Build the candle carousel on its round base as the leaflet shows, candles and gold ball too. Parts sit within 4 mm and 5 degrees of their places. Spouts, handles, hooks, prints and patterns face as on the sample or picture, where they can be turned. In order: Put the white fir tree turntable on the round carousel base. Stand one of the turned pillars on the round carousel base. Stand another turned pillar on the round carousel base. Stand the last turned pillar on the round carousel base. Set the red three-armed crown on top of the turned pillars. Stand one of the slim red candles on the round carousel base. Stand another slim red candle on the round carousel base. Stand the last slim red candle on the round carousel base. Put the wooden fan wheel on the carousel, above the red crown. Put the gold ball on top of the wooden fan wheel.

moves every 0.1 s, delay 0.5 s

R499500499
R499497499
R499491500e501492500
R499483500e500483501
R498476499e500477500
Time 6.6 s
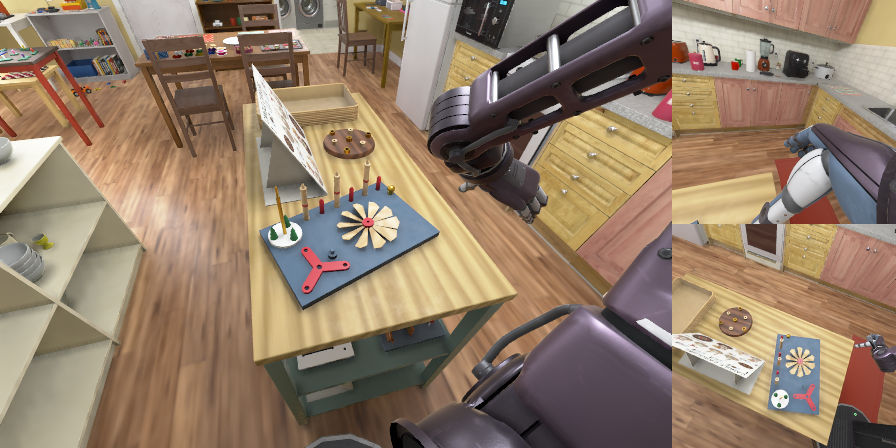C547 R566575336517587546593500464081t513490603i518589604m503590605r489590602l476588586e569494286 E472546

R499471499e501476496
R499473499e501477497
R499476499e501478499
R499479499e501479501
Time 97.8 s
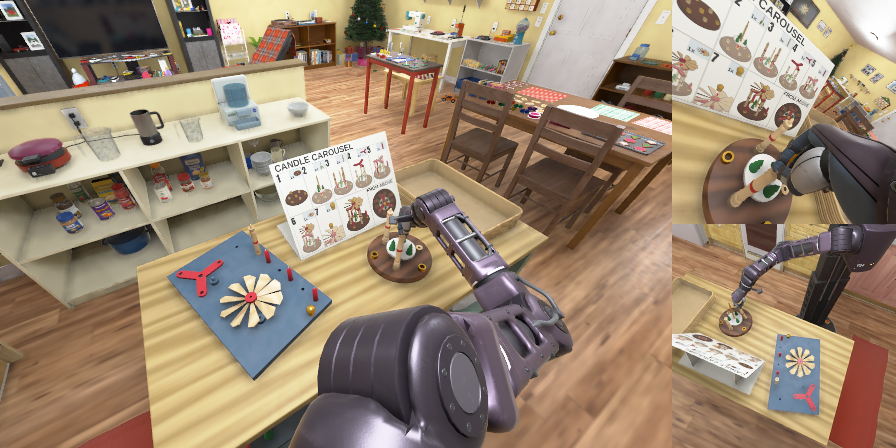C543 R547634385498600502498498600000t513545599i518544604m503537600r492534553l483533548e570598297 E434542

R499500499
Rl500500501
hold
Rt500498500i500502500m500502500
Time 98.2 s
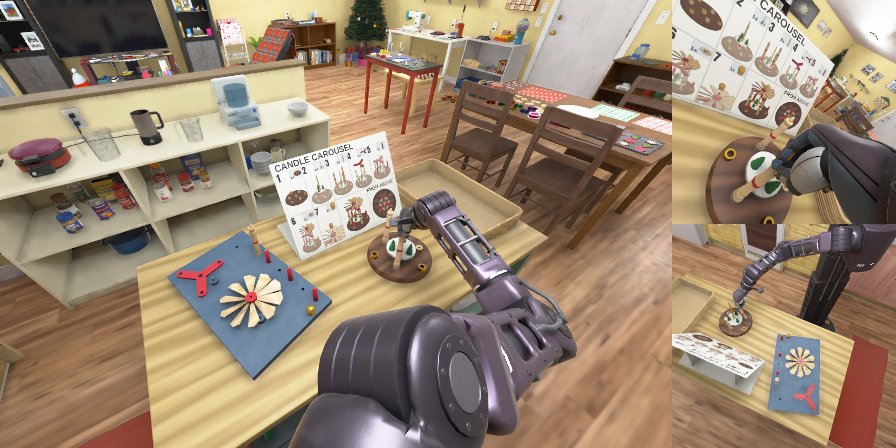C543 R547634383498600502498498600000t514537603i520547605m505543603r492534554l482533549e570598295 E434542

R498496499t500486500i500514500m500513499
R498492498t500485500i500514500m500513499
R498489498t500489500i500513501
R499488500i500509500m500505500
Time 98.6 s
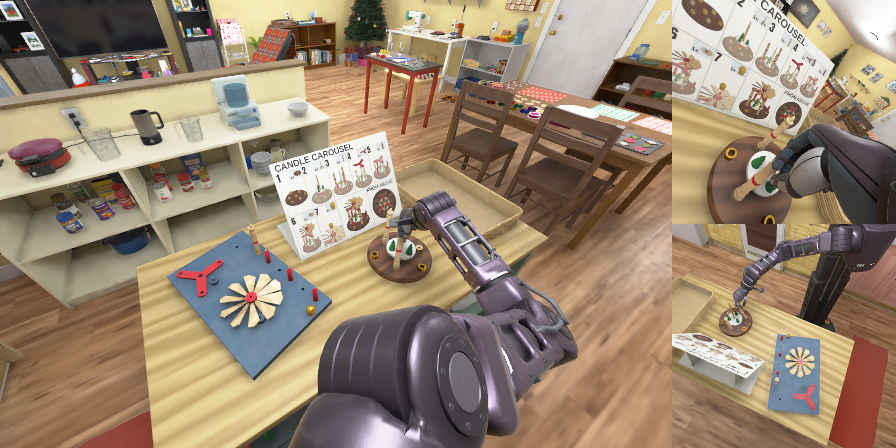C543 R547634383498600502498498600003t513532605i520547605m505548606r492533555l482533550e570598295 E434542

R498489504500499499500i500504500m500502500
R497492508499498499500i500499500
R497496510499497499500
R497499511499496499500
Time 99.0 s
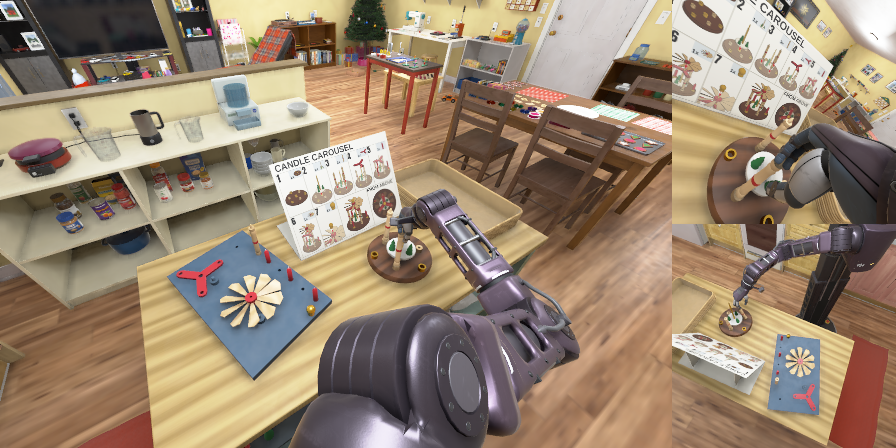C543 R547631382498600502498498600029t513518605i520560605m505560605r492533555l482533550e571598295 E434542

R498501507m500499500
R498500503500499499500
hold
hold
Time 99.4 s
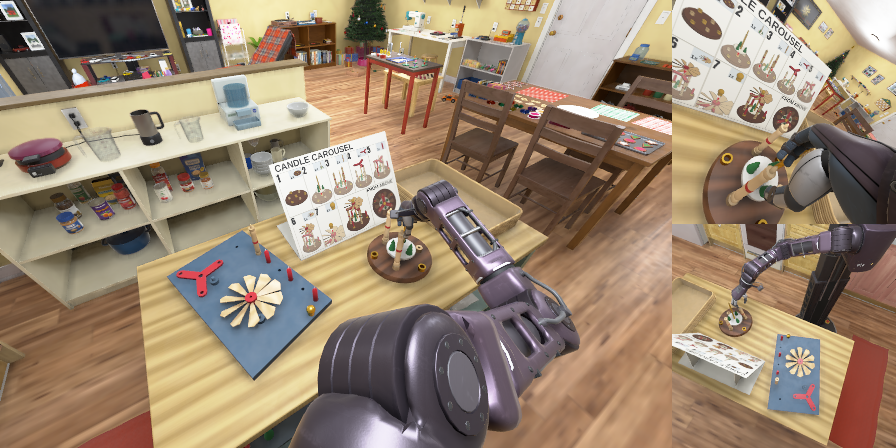C543 R546628386499600501495499600033t513517605i520562605m505562605r492533555l482533550e570595299 E434542

hold
R500506500
R500512500
R500517499
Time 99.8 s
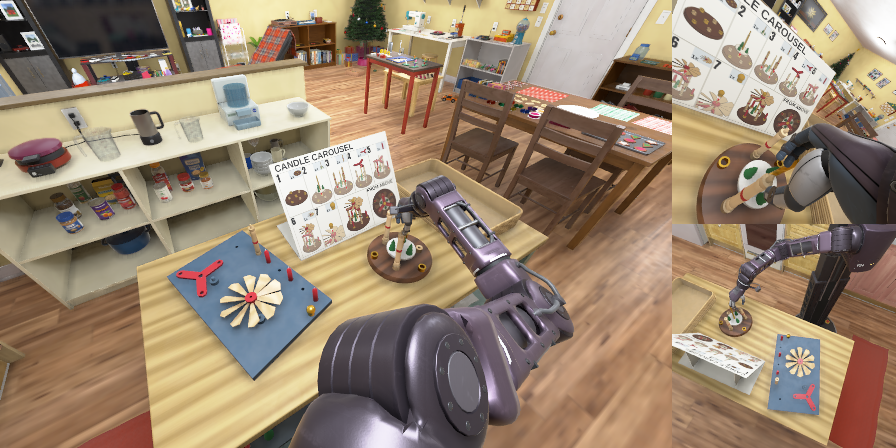C543 R546628387500600500493500600032t513517605i520562605m505561605r492533555l482533550e570594301 E434542

R499518498
R499517498
R499514498
R498509498
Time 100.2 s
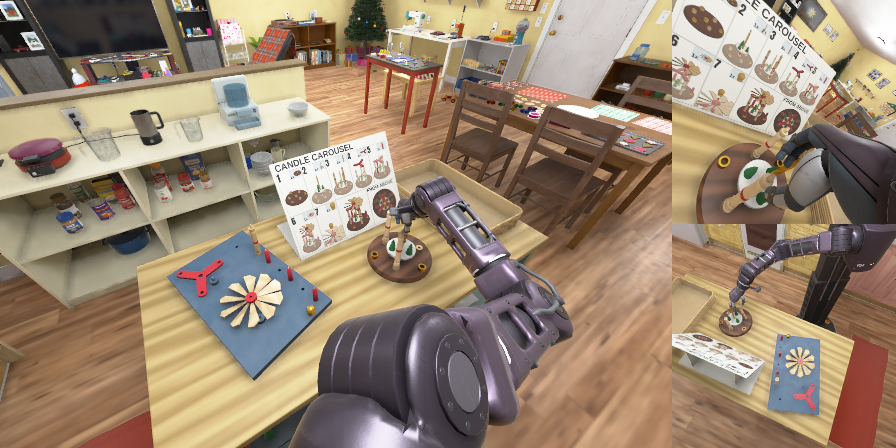C543 R547631387500600500493500600032t513517605i520562605m505561605r492533555l482533550e569595300 E434542

R498505498
hold
hold
hold
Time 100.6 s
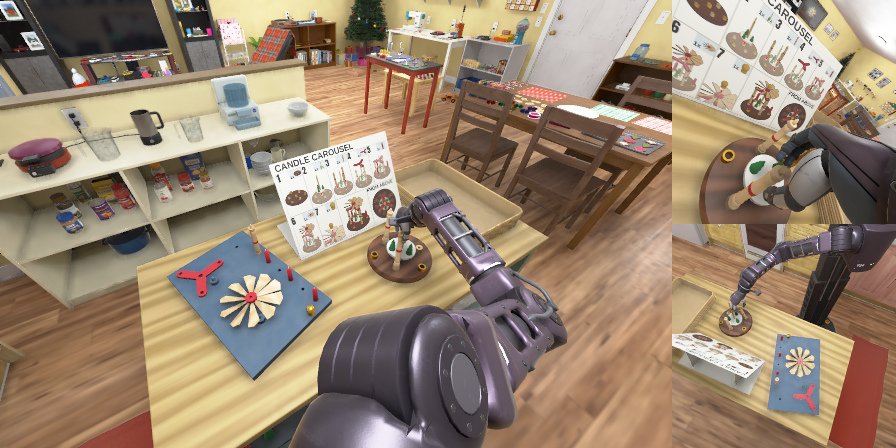C543 R547638387500600500493500600032t513517605i520562605m505561605r492533555l482533550e568598299 E434542

Rt500512500i500488500m500489500
Rt500505499i500498500m500499500
Rt501511498i499494499m500495499r499501498l500500499
Rt500505500i500494500m500495500r499500500l500499500
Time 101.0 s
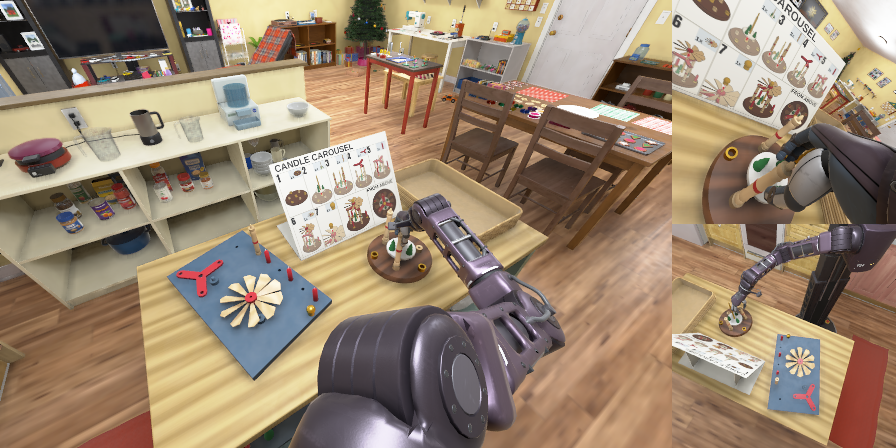C543 R547639386500600500493500600032t513517605i520562605m505561605r492533555l482533550e568599299 E434542

Rt500502501i500495500m500496501l500500501
Rt500495501i500496500m500496501r500500501l500500501
Rt500505498i500497499m500498499l500500499
Rt501513496i499494498m500495497r500500498l500500498
Rt502520493i499491497m499493496l501500498
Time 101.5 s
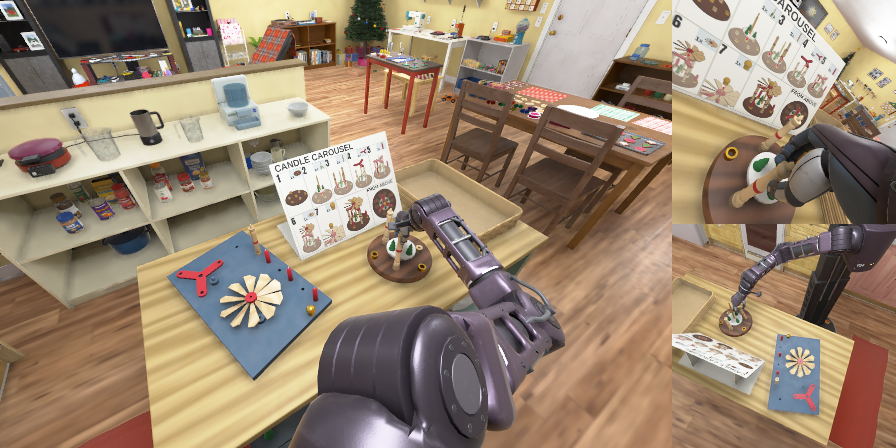C543 R547639386500600500493500600017t513526604i519555605m505556605r492534554l482533550e568599299 E434542

Ri498491496r500500497l501500498
Ri498490496m499492496l501501498
Rr500500498l501500498
Rm500492497r500500498l500500498
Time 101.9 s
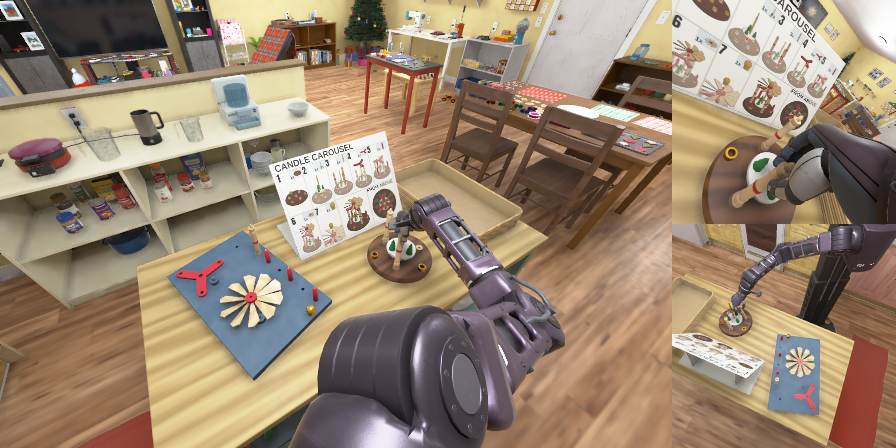C543 R547639386500600500493500600012t513527604i520550605m506551605r491534555l482533549e568599299 E434542

Rr500500498l500500498
R499500500
R499501500r500500498l500501498
R499503498
R499505497
R499505495t502517494r500501499l500501499
R499505494
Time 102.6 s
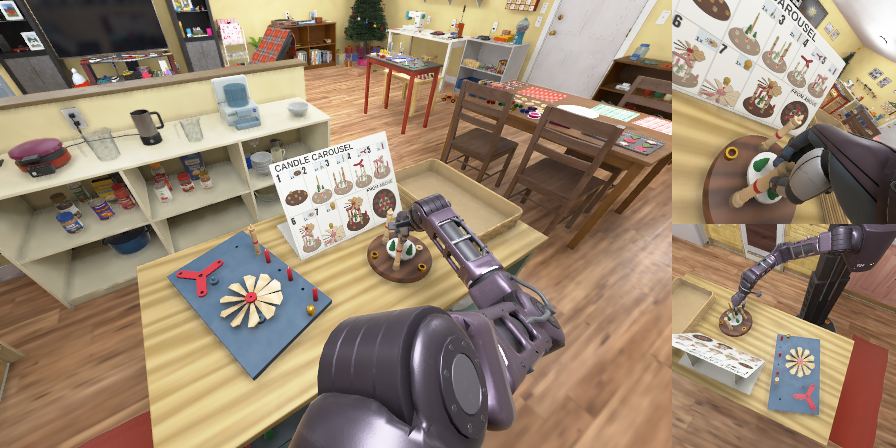C543 R547639387500600500493500600010t513528604i520550605m505550605r492533550l482533545e568599299 E434542

R500505494
R500505494
R500505493r500501499
R500505493
R500505494
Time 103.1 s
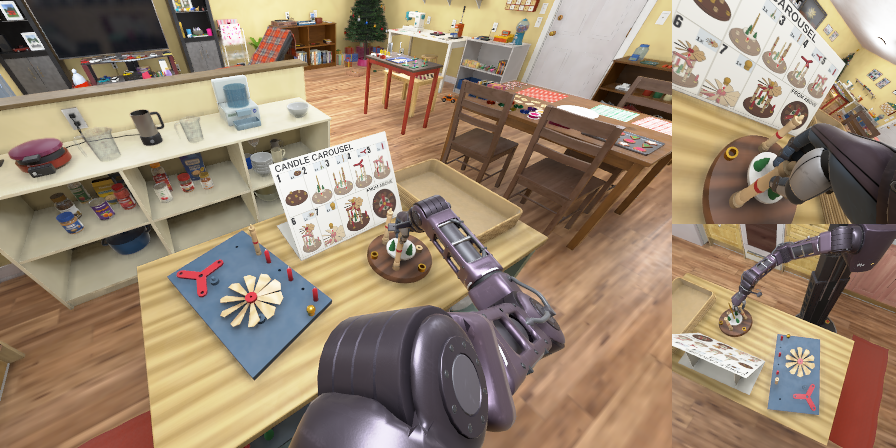C543 R547639386500600501493499600009t513529604i520550605m505551605r492534548l482535543e568599298 E434542

hold
hold
R499505498
hold
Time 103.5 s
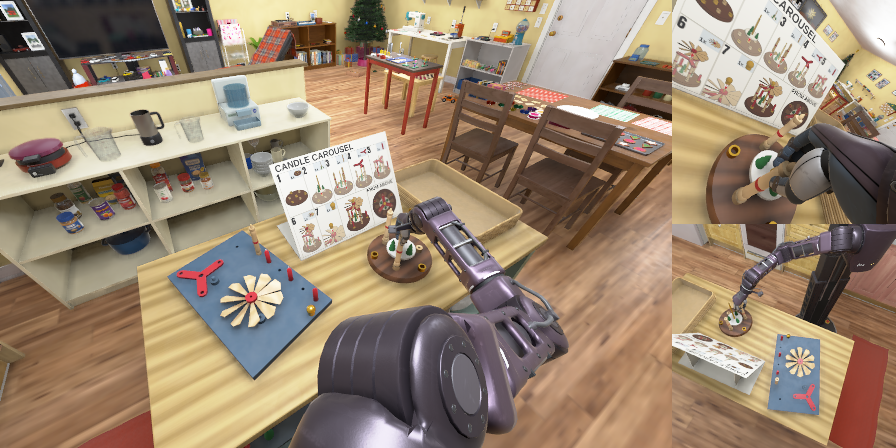C543 R547639384500600501493499600009t513529604i520550605m505550604r492535547l482535543e569600297 E434542

hold
R499507497t503525489i498486495m500489495r500501500
R499509496t503527487i497485494m500488494
R500511495
R500512495498500500500t503526488m500488495
R501513496i498487494
R501513497
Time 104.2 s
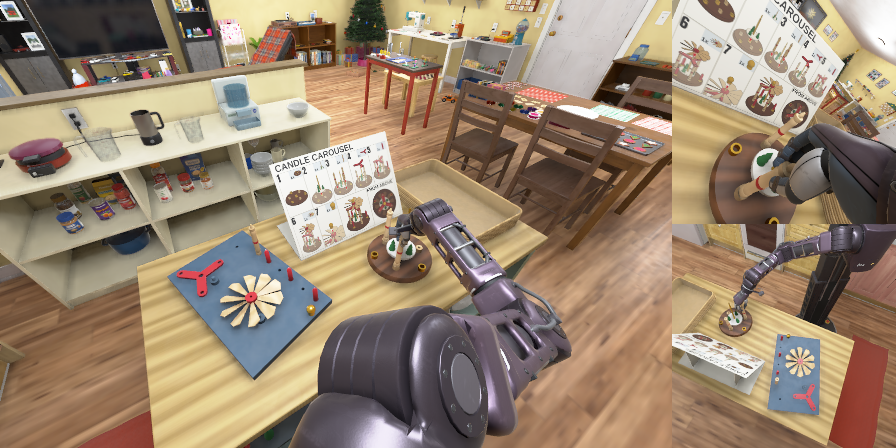C543 R547640384500600502493499600009t513529604i520549605m505550604r492535547l482535543e569600296 E434542

hold
hold
R500509498
R499505498
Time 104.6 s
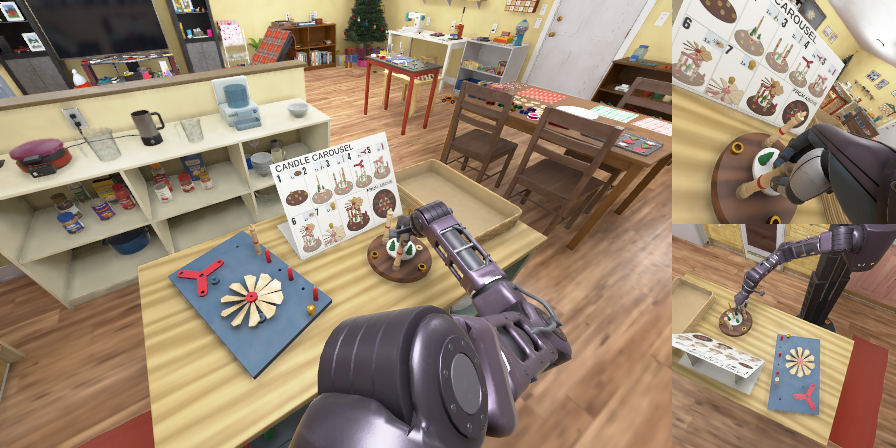C543 R547640384500600502493498600008t512529604i519549605m505551604r492536547l482535543e569600296 E434542

R499503499
R499502499
hold
R499502498t504525489i499488496m500488494
hold
Rt504523490
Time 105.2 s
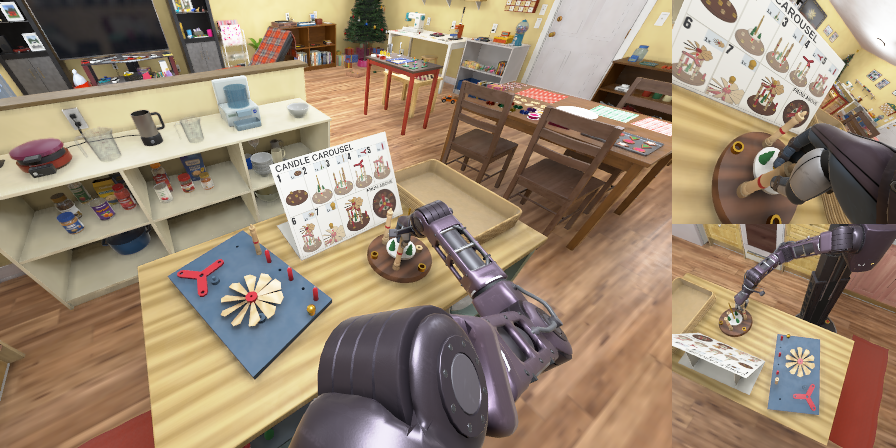C543 R547640383500600501493499600008t512529604i519549604m505552605r492536547l482535543e569600296 E434542

Rt503521491i497489496m499489495
R498500500500500500500i497490496
hold
R499500500t503520492
R499500499
Rt503518493i498490497m500491496
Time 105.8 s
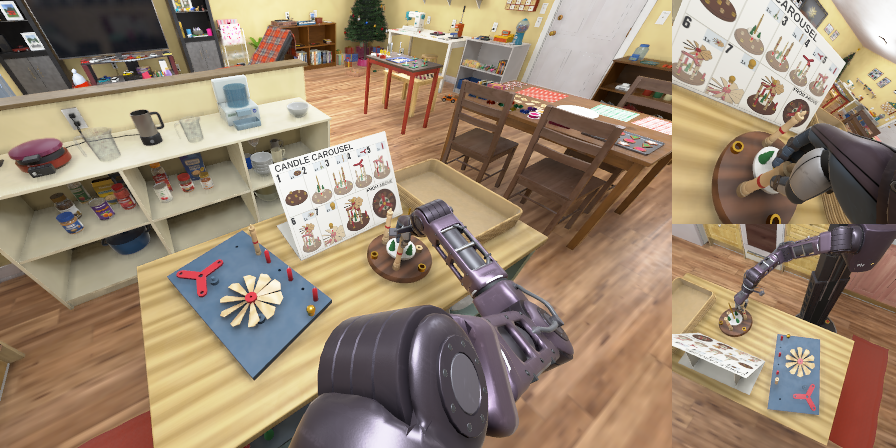C543 R547640383500600501493499600008t512530604i520549605m504552605r492536547l482535543e569600295 E434542

Rt501509497i499496498m500496498
Rt500499500i500501500m500501500
Rt500497500i500502500m500503500
Rt500496500i500504500m500504500
Rt500494500i500506500m501505500r500499502l500499502
Rt501495500i500506500r500499503l500499503
Rm501501500l501498503
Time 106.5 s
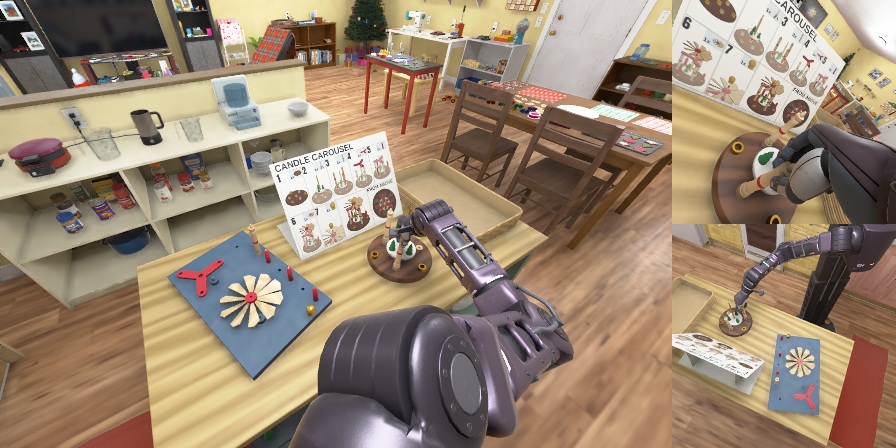C543 R547640382500600501493499600010t512529604i520550605m504552605r492536547l482535543e569600295 E434542

Ri500501500r500499505l501499504
R498500499t500499501
Rr500499504
R498497499l500500502
